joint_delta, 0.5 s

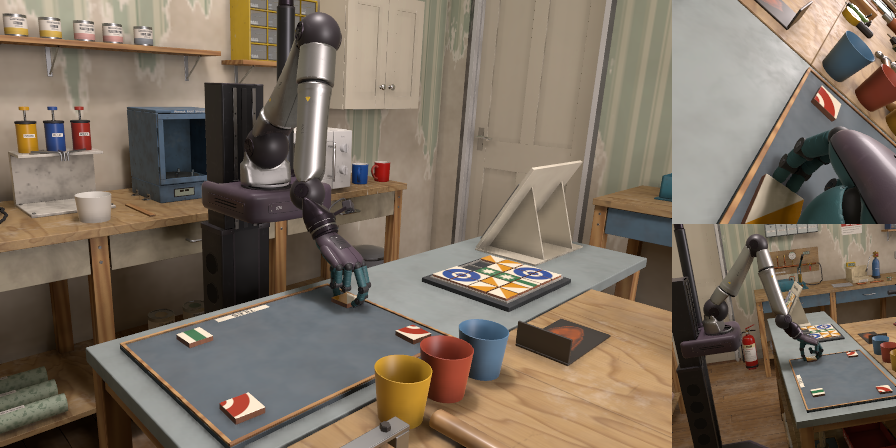R joints 6 41 -16 125 -45 -29 31, 475 -90 883, 1 0 -100, 100 4 1, 44, tips 15 16 124, 24 76 125, 6 75 125, -10 40 65, -21 39 59. Torso joints 739. Base. Camera 1239 -850 1311, -71 66 -24, 68 73 3

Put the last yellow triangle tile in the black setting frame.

R507467510508476524519483t501513498i499496500m500494499r500500494l501500496
